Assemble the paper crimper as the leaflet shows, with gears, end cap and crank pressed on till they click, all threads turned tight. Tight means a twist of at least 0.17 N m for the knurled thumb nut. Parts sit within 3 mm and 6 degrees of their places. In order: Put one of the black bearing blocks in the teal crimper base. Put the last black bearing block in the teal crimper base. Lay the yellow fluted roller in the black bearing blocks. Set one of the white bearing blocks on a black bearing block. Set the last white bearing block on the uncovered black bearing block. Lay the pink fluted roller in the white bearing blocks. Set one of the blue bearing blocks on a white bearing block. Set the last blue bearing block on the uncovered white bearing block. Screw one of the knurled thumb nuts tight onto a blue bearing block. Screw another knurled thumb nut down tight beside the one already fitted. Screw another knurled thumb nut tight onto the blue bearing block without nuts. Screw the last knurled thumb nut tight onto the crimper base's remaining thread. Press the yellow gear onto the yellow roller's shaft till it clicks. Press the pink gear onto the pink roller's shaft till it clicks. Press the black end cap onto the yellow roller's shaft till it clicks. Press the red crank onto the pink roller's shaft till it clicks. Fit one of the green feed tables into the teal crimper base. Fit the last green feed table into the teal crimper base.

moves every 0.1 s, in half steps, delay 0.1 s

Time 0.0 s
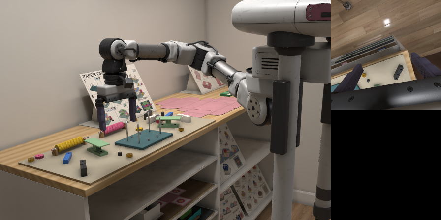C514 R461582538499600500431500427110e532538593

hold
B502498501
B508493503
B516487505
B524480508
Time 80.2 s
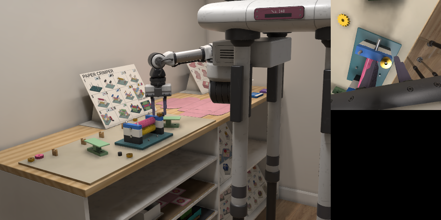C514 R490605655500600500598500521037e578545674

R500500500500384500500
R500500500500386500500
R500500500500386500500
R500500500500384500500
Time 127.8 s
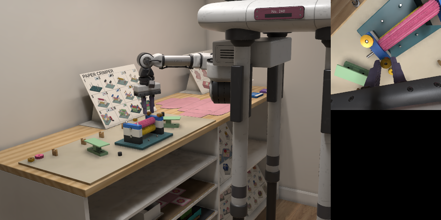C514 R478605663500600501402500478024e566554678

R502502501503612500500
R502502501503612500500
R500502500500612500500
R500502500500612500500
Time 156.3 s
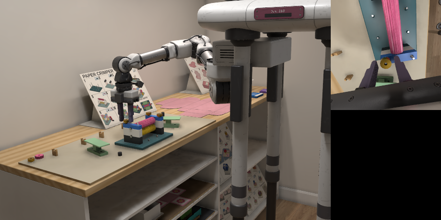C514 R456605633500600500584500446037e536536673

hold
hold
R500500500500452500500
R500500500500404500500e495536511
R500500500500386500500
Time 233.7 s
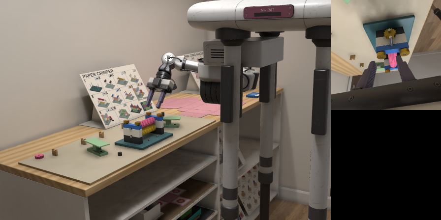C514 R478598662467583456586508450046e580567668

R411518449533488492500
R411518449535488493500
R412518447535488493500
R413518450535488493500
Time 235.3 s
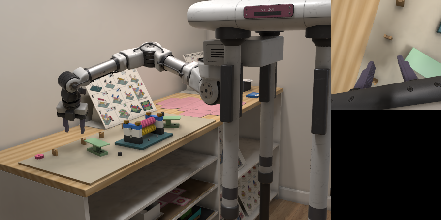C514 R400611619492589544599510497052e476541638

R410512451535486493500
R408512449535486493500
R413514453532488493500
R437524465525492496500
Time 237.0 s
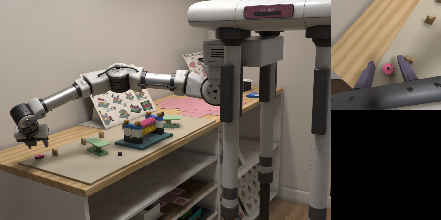C514 R373619604491570571599501512052e456556601

R499548502
R497538500500500500460
R498524499500500500460
R501510498500500500460
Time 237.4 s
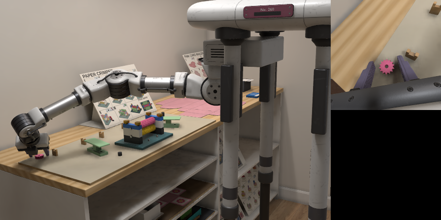C514 R372627604491570571599501511036e455561600

R500502500500500500460
R500502500500500500470
hold
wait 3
R502472501
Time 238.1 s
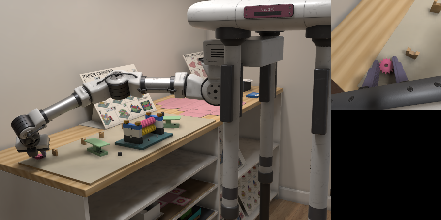C514 R372627604491570571599501511029e455561600

R505442503498500499500
R516416512493502500500
R530412519489504502500
R550420530482508504500
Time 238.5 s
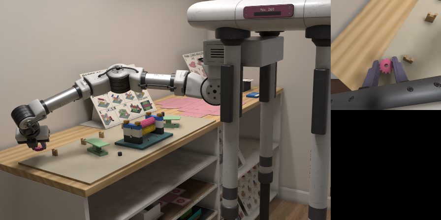C514 R376612607491573568599502510029e458550608

R568440539474510506500
R581462548471512506500
R589482551468512507500
R592494553467512506500
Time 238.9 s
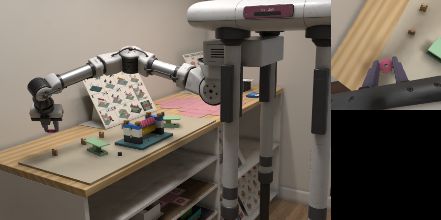C514 R390603614491583556600508504029e472538632

R592496553465514507500
R592498551465514507500e606502603
R592498551465512507500e611534603
R591498552465512507500e616542595
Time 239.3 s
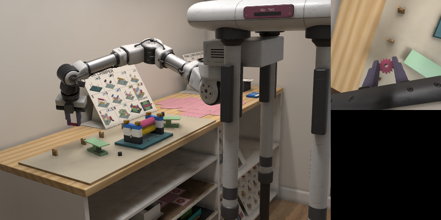C514 R410603625490593535599514492029e494539654

R589496554465514507500e621532581
R589496551465512507500
R590496549465512507500
R589496551465512507500e633528541
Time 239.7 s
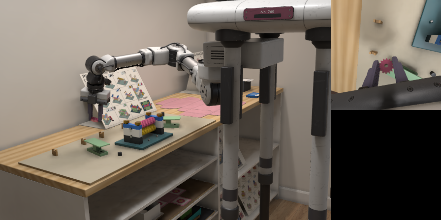C514 R429602636486598512597516480029e522545670

R589496551465512507500e637528529
R589494551465512507500e634542519
R589492551465512507500e628556510
R586494551468512507500
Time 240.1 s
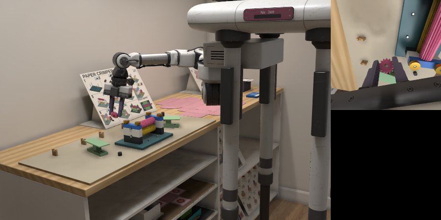C514 R451600648479597486593515466029e550554674

R586494551468512507500
R587492550467512508500
R588492553465512507500
R588492553467510506500
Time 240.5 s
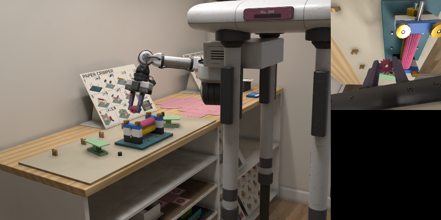C514 R470599659471589466588511454029e574566670

R586492551468510507500
R586496551468512507500e569552465
R583504549468512507500
R560538533474508506500
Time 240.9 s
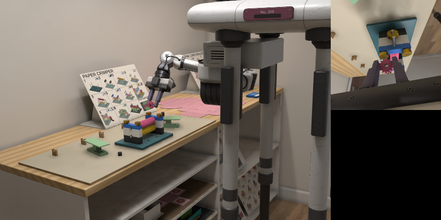C514 R488598670462577448583504445029e589576663

R535572513483506503500
R511576498492504501500
R497560493
R495534494
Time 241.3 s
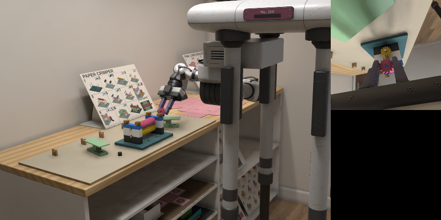C514 R493612671459571443582501442029e592586659

hold
hold
hold
hold
hold
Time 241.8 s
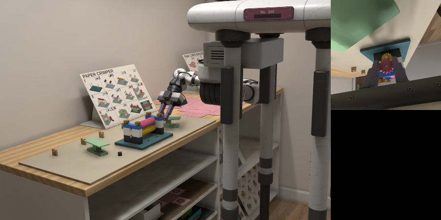C514 R492614671459572444582501442029e592587659

R501498498
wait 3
R498500499
R498500496500498497500
R496500495
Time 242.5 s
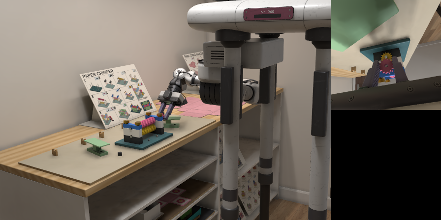C514 R492613671459572443582501442029e592587659

R495500494
R495500494
R496500495
R496500495
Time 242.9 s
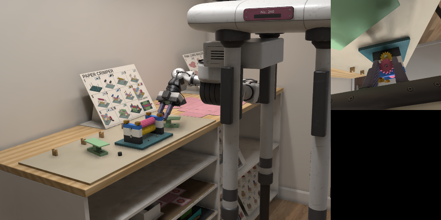C514 R491613669461572443582500443029e592586660

R497500493
R497500493
R498500496
R496500495
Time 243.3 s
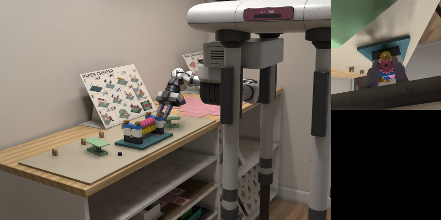C514 R491613668461572443582500443029e592586659

R496500495
R496500495
R495500494
R494500491
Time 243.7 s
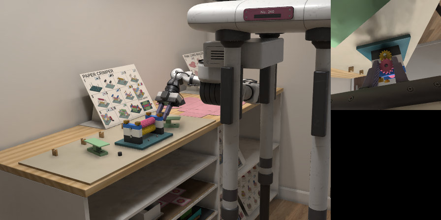C514 R490613667461572443582500443029e591586660

R494500491
R496500492
R495500494
R493500493
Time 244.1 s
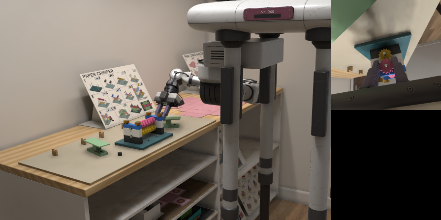C514 R489613665461572443582500443029e591587660

R494500491
R496500492e498508499
R496498492
R494498491
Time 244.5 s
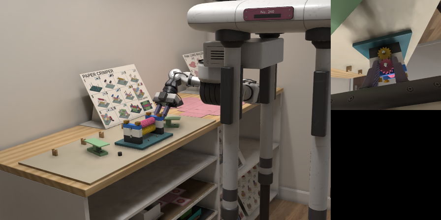C514 R487613664460572443582500443029e591588660

R494500491
hold
R496500492
hold
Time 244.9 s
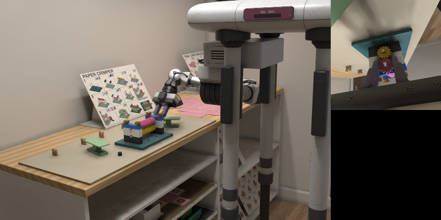C514 R487613663460572444582500442029e591587660

hold
R500500497
R502500501500498500517
hold
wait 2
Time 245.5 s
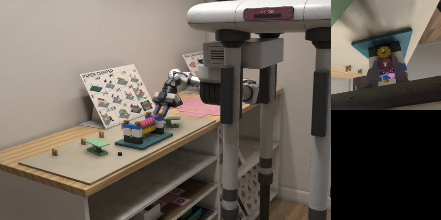C514 R487613663461572443582500443029e591587660

hold
hold
R502498504
R510482517
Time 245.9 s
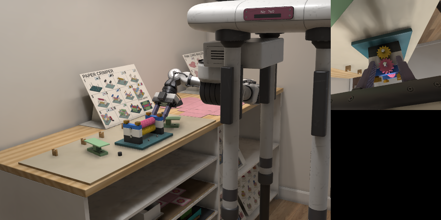C514 R487613664461572443582500443046e591587660

R519460528
R519432526504500501500
R512418511511496498500
R493428478526490494500
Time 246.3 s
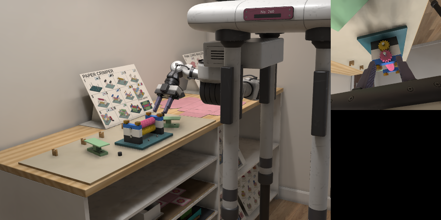C514 R491600668462575446583502444046e591579661

R473452449540486489492
R462480429548484488500e469428520
R457500423551482487500e458428521
R455508421551482487500e444424524
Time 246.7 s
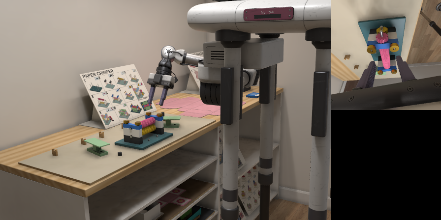C514 R483595654474592470589511456045e585563665

R455508421550482489500
R455508421550482489500
R455506421551482487500
R456504424549482486500e357402501
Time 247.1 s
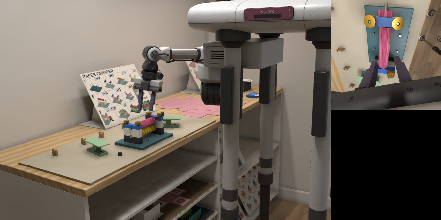C514 R472596635487599509596515476038e565542669

R456502424549482486500e332440498
R454502423551482487500e309476492
R452502422551482487500e303464460
R451500421551480487500e309440423
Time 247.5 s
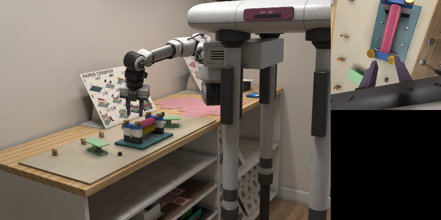C514 R463597621493592539599511492038e525531665

R451500421550480489500e321442397
R455516426547482489500e335468387
R459538434541486490500e354500388
R472566456527490493500
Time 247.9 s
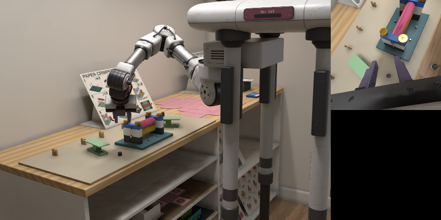C514 R453600605494573568600503507038e490524642

R489584477512494496500
R499578492
R500558497
R501532498
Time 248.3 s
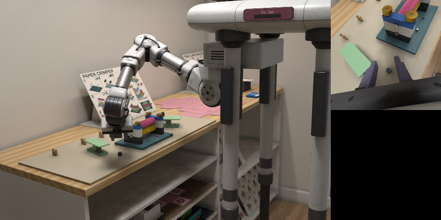C514 R451617602493569572600500509038e478533636

hold
hold
hold
R497522500
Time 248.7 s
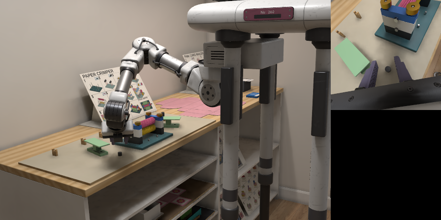C514 R452617602493570571600501509038e478534636

R497544500
R498550499
R498542499498500499462
R498524499
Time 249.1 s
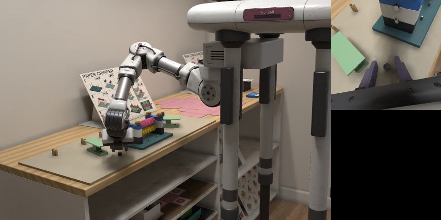C514 R451627602493570571600500509038e475540635

R500510500
hold
hold
hold
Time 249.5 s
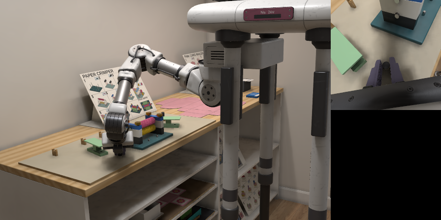C514 R451628602493570571600500509015e474541635

hold
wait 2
R502470501
R502438504499500502500
R508416513493502503500
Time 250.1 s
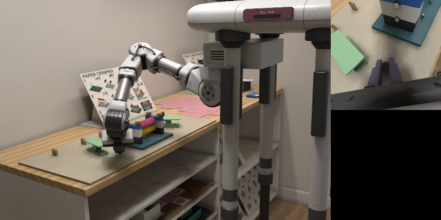C514 R451621602493571570600501510015e477536637

R513406524486506502500
R524410539477508505500e607450574
R533424553467512508500e633498607
R542446569459516510500e659532618
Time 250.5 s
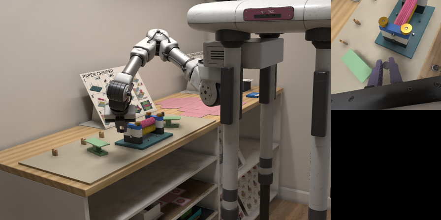C514 R456603610493581558600506504015e499528652

R546466580453518511500e684548607
R550482582449520513500e699560585
R551494583448520514500e706570558
R551500583448520514500
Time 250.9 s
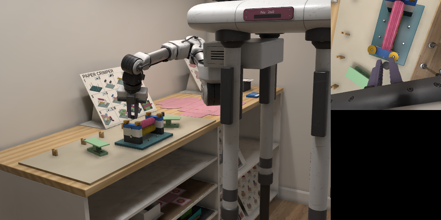C514 R467598627490596526598514486015e540540671

R550502582446518513500
R548502584446518513500
R548500584446520513500
R548498584448520514500
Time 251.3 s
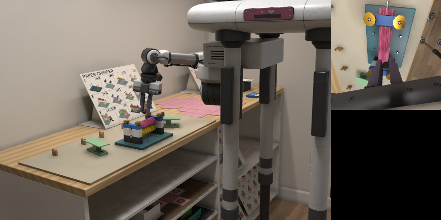C514 R478598645481597489593514467015e575562670

R547498585449518513500e580590466
R547498585447518512500e556582469
R546502584447518512500e536568474
R540522575452518512500e525568476
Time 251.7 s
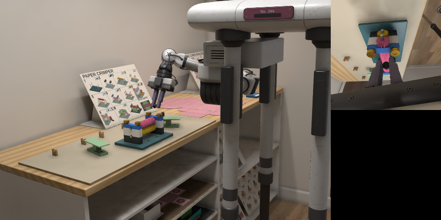C514 R488598664467584456586507450015e588580663

R531548559459514510500e513568478
R515580528475508504500e505566479
R499596502492504501500
R491586491
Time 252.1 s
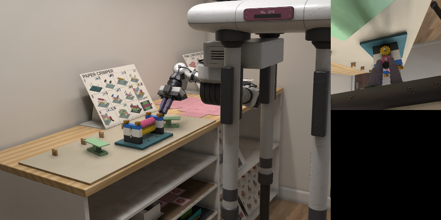C514 R492613671459571443582501443015e590594658

R495564494
R498534496
R500512497
hold
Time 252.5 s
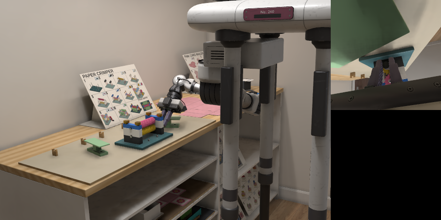C514 R492622670459572443582501443015e590598657

hold
hold
R497498498501500498500
R496498495504498498500
R497498493
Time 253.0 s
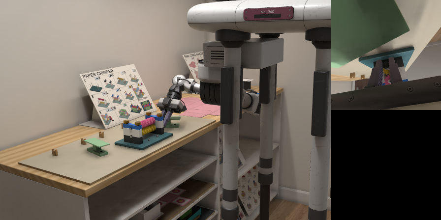C514 R491621669461573444582501443015e590597657

R497500493
R496500495
R496500495
R496500495
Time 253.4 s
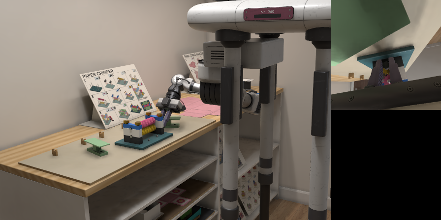C514 R490621668461573444582501443015e590597657

R496500495
R496500495
R496500495
R496500495
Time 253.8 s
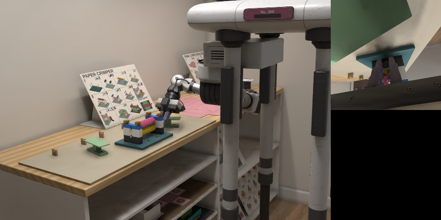C514 R490621667461573444582501443015e590597657

R496500495
R496500495
R495500494
R496500492
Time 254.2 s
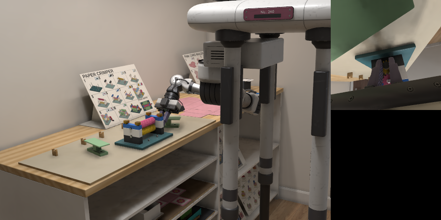C514 R489621666461573444582501443015e589597657

R497500493
R496500492
R494500491
R494500491
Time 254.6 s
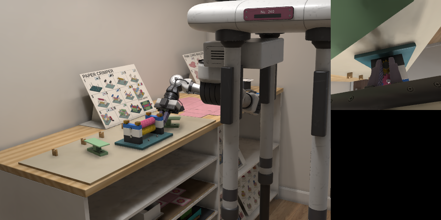C514 R489621665461573445582501443015e590597657

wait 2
R498500496
R501500498497498500516
hold
R501500498500500500500
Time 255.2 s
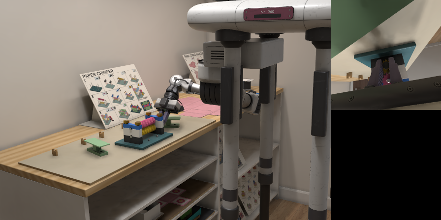C514 R489621665461573444583501444015e589597657

hold
R500500500
hold
R500498503
R510482514
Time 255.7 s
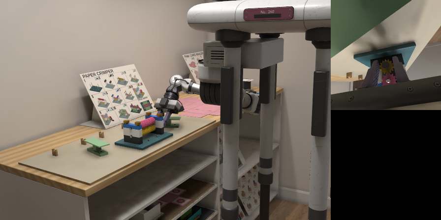C514 R489621665461573444582501443031e589597657

R520464531501500498509
R524456549509500494500
R520458561518500488500e491446523
R508476562528500481500e484442526
